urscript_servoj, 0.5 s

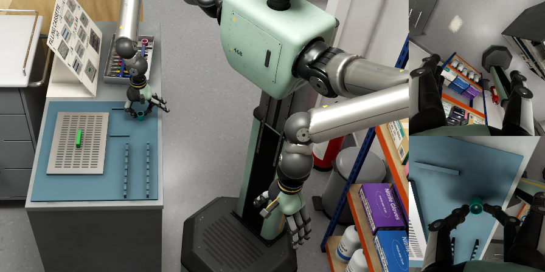R joints 51 83 -94 125 -56 -25 -33, 267 -382 41, -3 1 -100, -92 40 3, 22, tips 0 -22 144, 23 100 132, 0 18 146, -23 99 132. L joints -19 123 19 121 -70 25 -133, 422 398 351, 0 0 -100, 0 -100 0, 126, tips 0 76 145, 23 -74 147, 0 -74 147, -23 -74 147. Torso joints 915. Base. Camera 1143 795 1487, -50 -47 -73, -74 67 6
servoj([0.8844, 1.4488, -1.6361, 2.1777, -0.9786, -0.4393, -0.5706]) # right
rq_move(210) # right
set_thumb([0.000, -0.022, 0.144]) # right
set_index([0.023, 0.100, 0.132]) # right
set_middle([0.000, 0.018, 0.146]) # right
set_ring([-0.023, 0.099, 0.132]) # right
servoj([-0.3369, 2.1535, 0.3383, 2.1083, -1.2226, 0.4342, -2.3282]) # left
rq_move(0) # left
set_thumb([0.000, 0.076, 0.145]) # left
set_index([0.023, -0.074, 0.147]) # left
set_middle([0.000, -0.074, 0.147]) # left
set_ring([-0.023, -0.074, 0.147]) # left
set_torso([0.915])
set_base([0.000, 0.000, 0.0000])

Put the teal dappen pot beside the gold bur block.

servoj([0.9166, 1.5404, -1.5966, 2.2507, -1.0391, -0.3944, -0.5640]) # right
rq_move(241) # right
set_thumb([0.000, -0.010, 0.140]) # right
set_index([0.023, 0.089, 0.139]) # right
set_middle([0.000, 0.002, 0.140]) # right
set_ring([-0.023, 0.086, 0.140]) # right
servoj([-0.3344, 2.1523, 0.3377, 2.1105, -1.2237, 0.4338, -2.3275]) # left
set_base([0.000, 0.000, 0.0002])
